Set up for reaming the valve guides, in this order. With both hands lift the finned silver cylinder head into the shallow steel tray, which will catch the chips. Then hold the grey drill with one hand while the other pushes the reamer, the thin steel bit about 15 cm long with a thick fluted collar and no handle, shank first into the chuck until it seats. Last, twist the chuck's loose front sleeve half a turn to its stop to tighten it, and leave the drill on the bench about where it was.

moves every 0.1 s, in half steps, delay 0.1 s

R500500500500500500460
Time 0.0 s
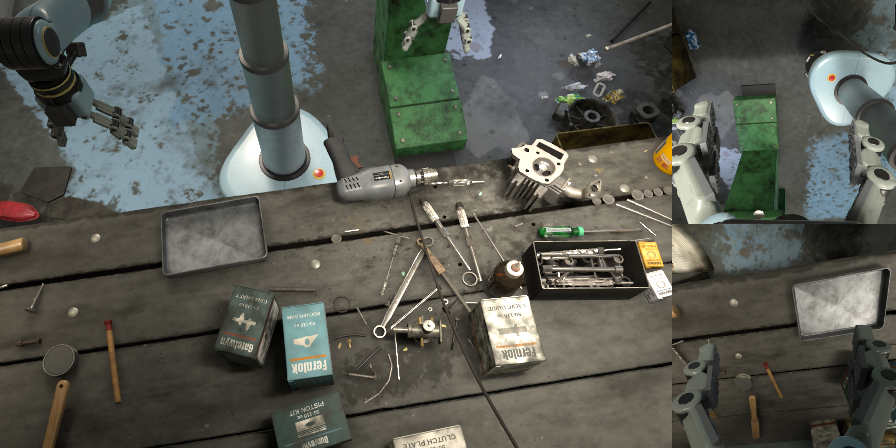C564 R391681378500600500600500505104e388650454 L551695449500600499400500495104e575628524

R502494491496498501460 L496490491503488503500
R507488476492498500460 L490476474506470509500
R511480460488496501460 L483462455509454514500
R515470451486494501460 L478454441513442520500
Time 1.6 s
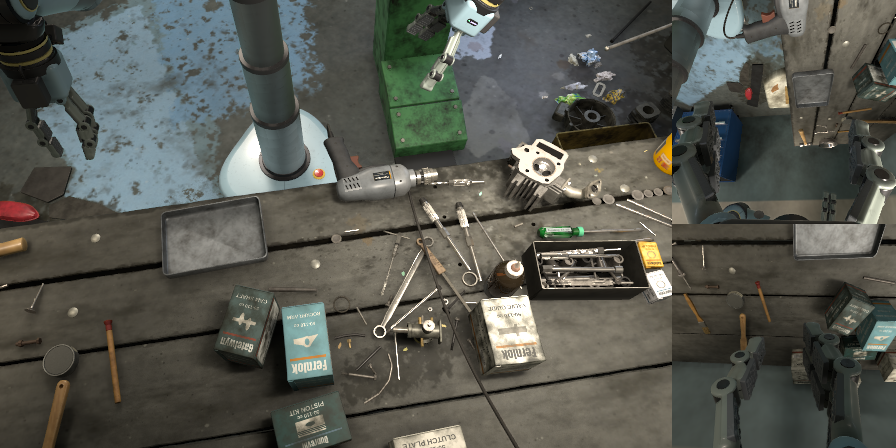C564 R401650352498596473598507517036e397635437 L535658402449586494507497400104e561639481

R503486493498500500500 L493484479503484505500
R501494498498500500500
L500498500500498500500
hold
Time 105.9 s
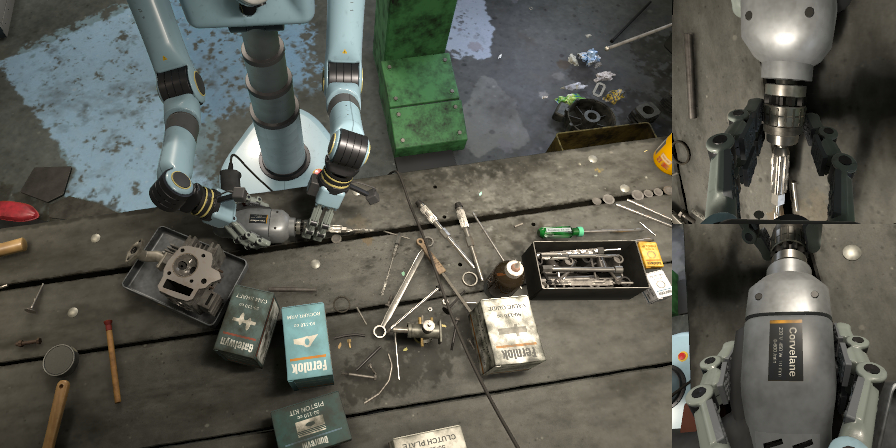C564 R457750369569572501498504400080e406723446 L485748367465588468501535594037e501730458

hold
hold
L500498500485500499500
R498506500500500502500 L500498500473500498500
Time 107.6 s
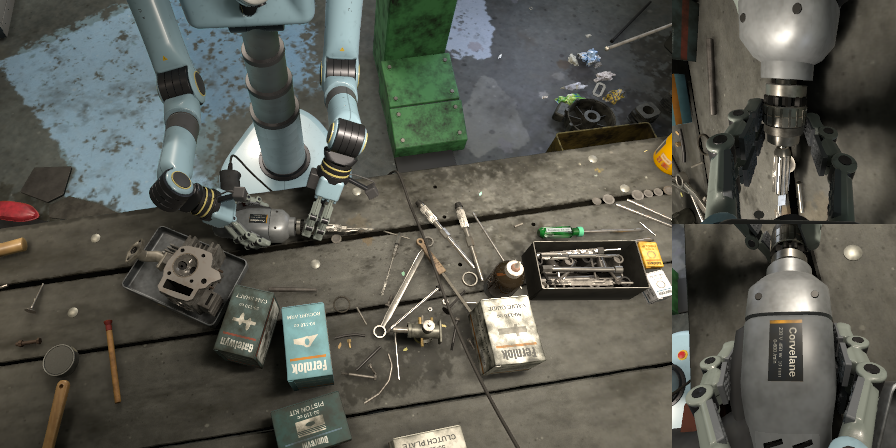C564 R456750369569572502499503400080e406723446 L485748367467580450502553585038e499735468

hold
hold
R500504500
hold
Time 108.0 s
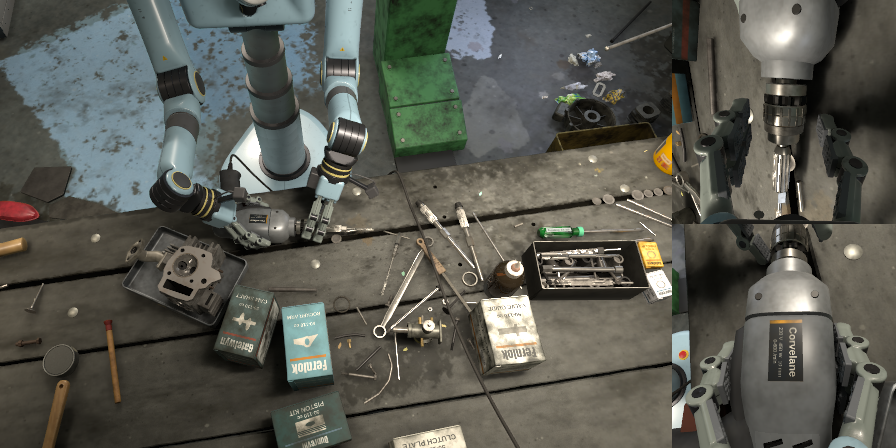C564 R456750369569572502499504400080e406722446 L485748367467580450502553585060e500735468

L503492503
L511470514502500501500
L517454521511500502500
L514460515525500502500
R498504500502500500500 L509474504531500501500
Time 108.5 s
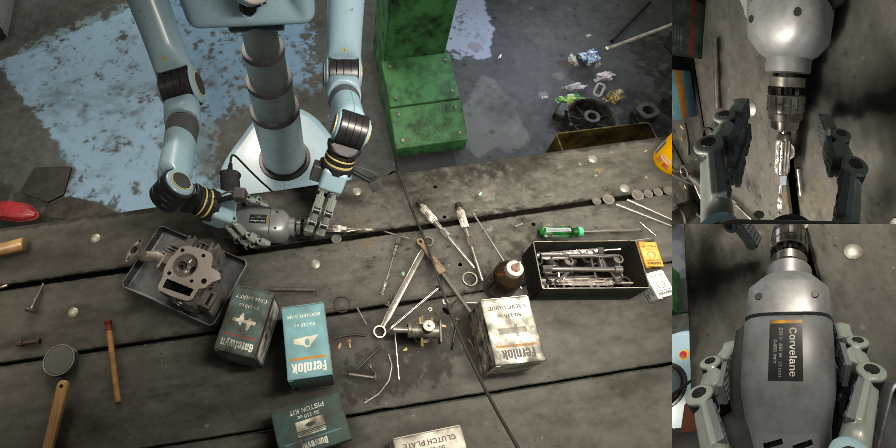C564 R456750369569572502499504400079e406722446 L487742369466581453501551586060e502734466

R499506502506500501500 L506482501529500501500
R499506502511500502500 L504486501521500501500
L502492501510500500500
hold
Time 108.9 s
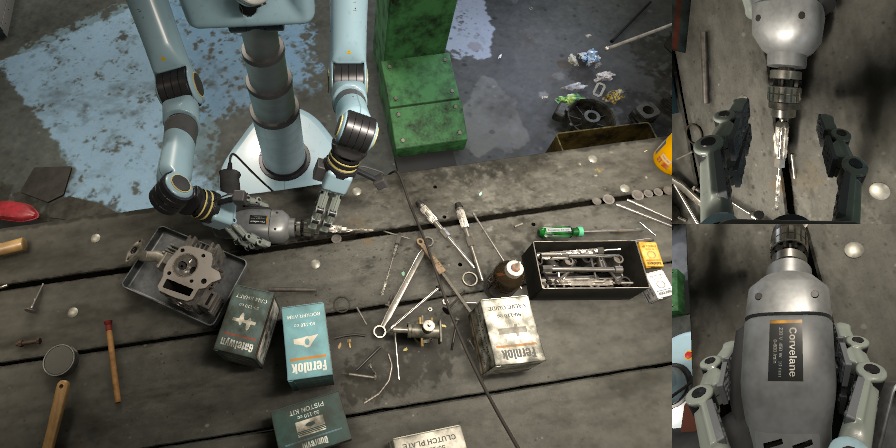C564 R456750369569572505499508400080e406722445 L489738370465589470501532595060e505728455

hold
L500500500
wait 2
L500502500
hold
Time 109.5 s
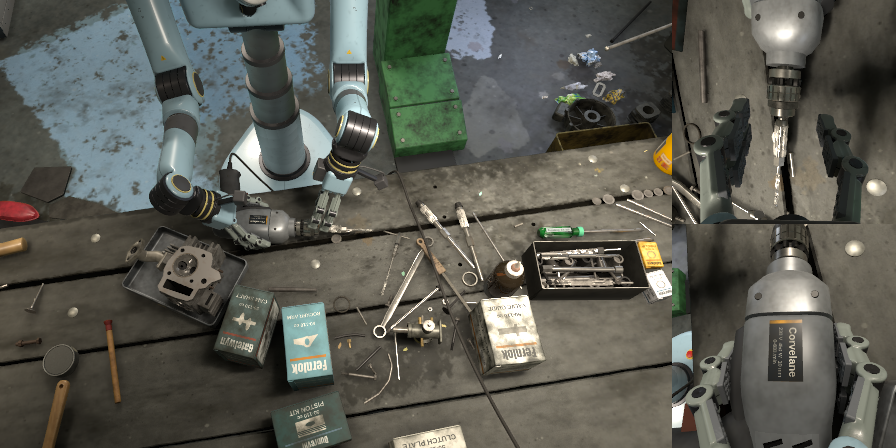C564 R456750369568573505499508400080e406721445 L489738370466589471501532595060e505728455

hold
hold
hold
R500500500500500500500
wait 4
L500500500
hold
hold
R500500500500500500520
hold
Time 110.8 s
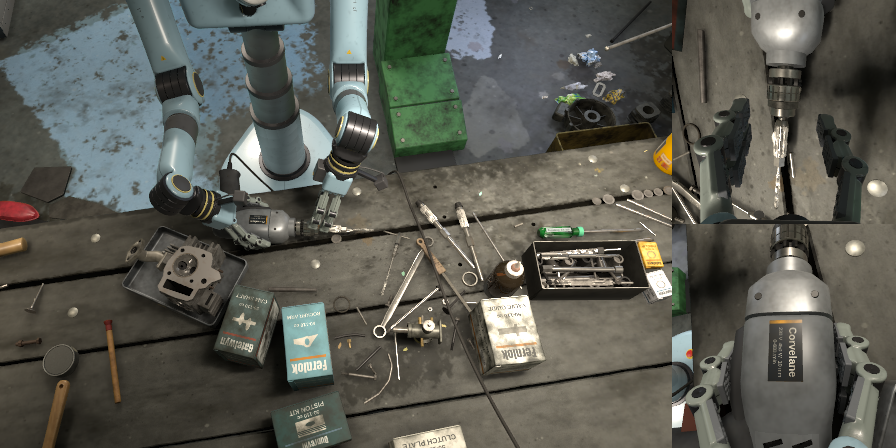C564 R456750369568573505499508400079e406721445 L489738370466589471501532595060e505728455

hold
hold
L500498502500500502540
R492492502502500500500 L508478506502486510540
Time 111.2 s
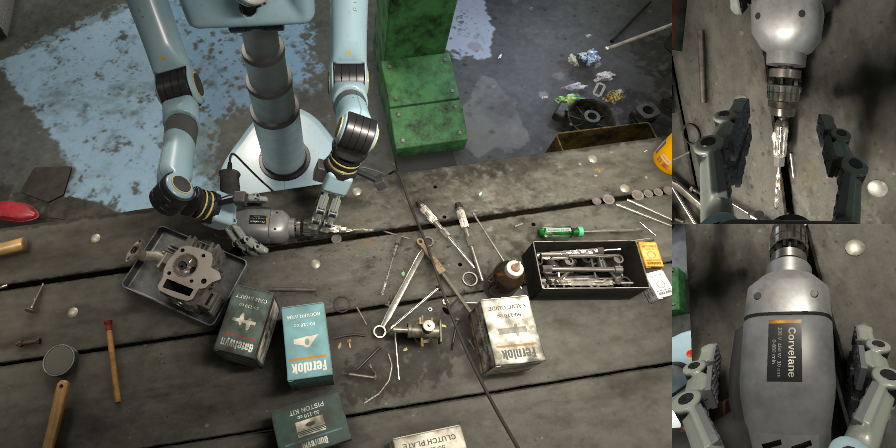C564 R456750369568573505499508400104e406721444 L489738370466589471501531595060e505728455

R482484502504502499500 L519450510506468517540
R471472501 L521438510510450526538
R467466499500500500500 L518440506516438533500
R467458499496502501500 L511456495523430536500
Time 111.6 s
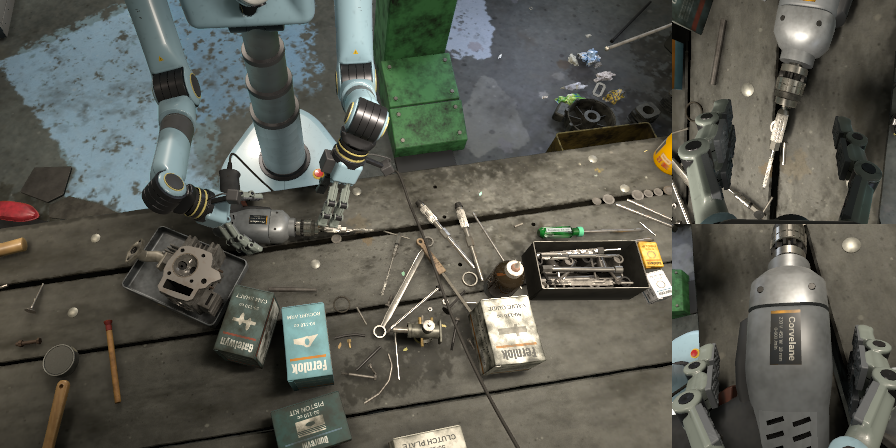C564 R452746369569573506498509400104e403721444 L492728372461585465470524592098e513728455

R468452503493508504500 L504474483527428537500
R470450513491512504500 L495488479533430535500
R472452523490512502500 L487496480536430533500
R467458526492512502500 L479502482540430530500
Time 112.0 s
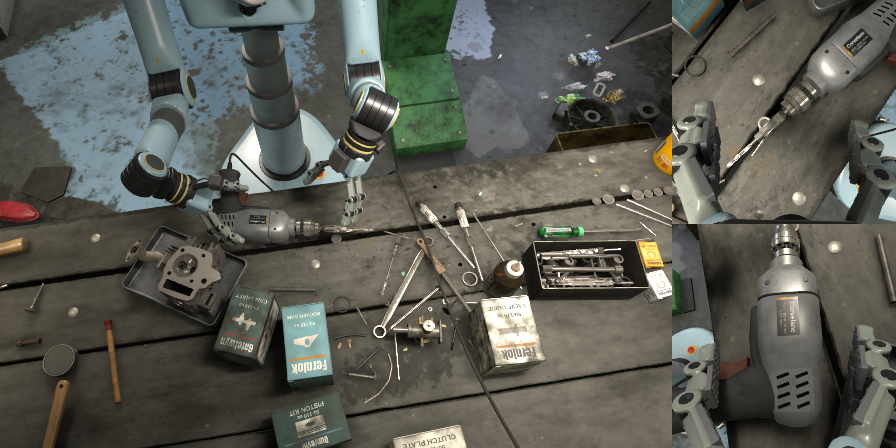C564 R445736371567574497492503400104e401725447 L493723368458583462424491565104e513725452

R461462526493512504460 L474504484542432529500
R452472523495514503460 L470508486544434529500
R447484519497514503460 L467508489543434527500
R441496510497514503460 L463510490545436524500
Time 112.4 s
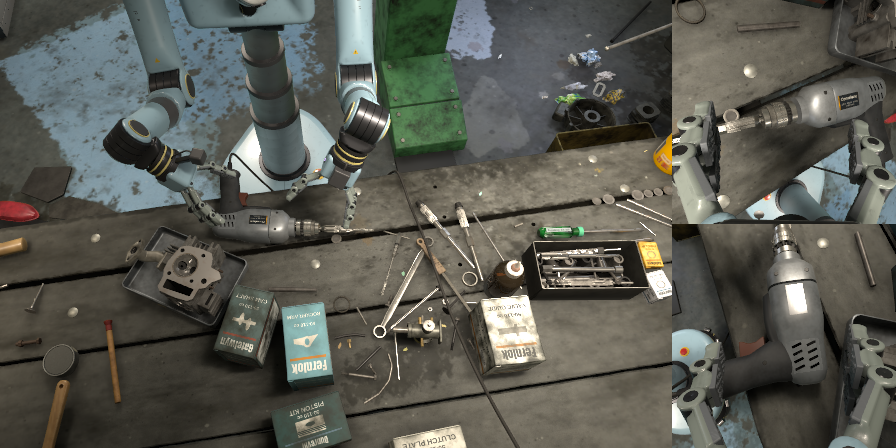C564 R436729376564575486481497402085e395729452 L487725365458585468410459512104e507722448

R439504502497514505460 L461510491547436524500
R441512493497514505472 L461514493549436526500
R445518484497514505500 L462514496549438524500
R452522478499512504500 L461518499548438522500
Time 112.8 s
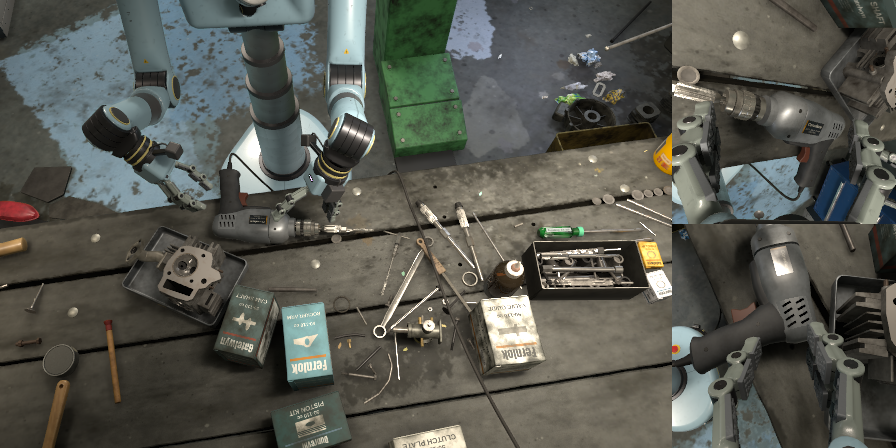C564 R423730375560577477471494405037e384732455 L478728363454586478427450454104e501718444

R460522477499510502500 L459520501550438521500
R466522479499510502500 L463520507552442519500
R469520481499510502500 L466520512549446517500
R474518484499508502500 L471516515544452514500
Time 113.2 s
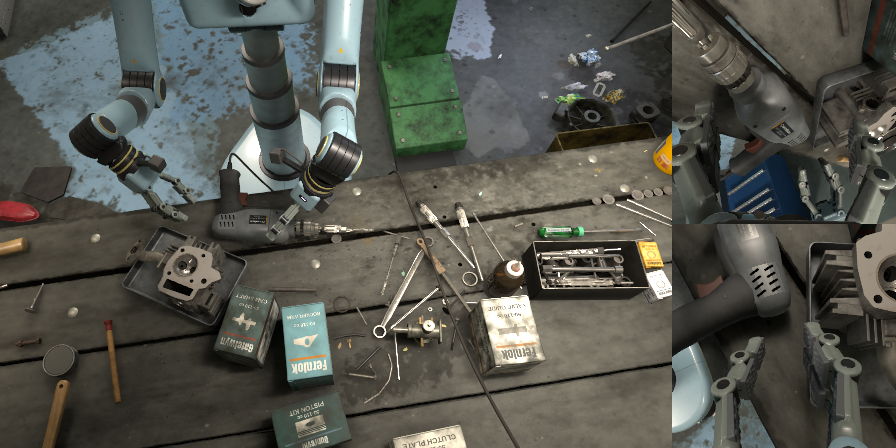C564 R415734371557578472464493407036e378732455 L471732363450586488460465416104e499717442

R478516485499506502500 L475514516540460511500
R483512488499506502500 L481508515530470507500
R488508491 L487504513522478505500
R493504496 L494502510513488503500
